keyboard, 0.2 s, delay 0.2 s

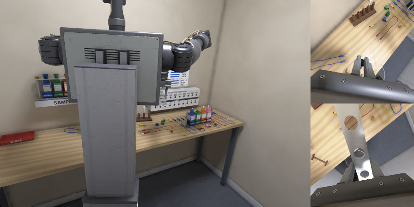R 59 324 1066, 0 100 0, 100 0 3, 43. L -289 371 1117, 24 91 35, 84 0 -55, 10. Base. Camera 1477, 2 33 94, 100 -5 0

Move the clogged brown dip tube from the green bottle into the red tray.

R> x10 L> x10 B 0 0 3.0
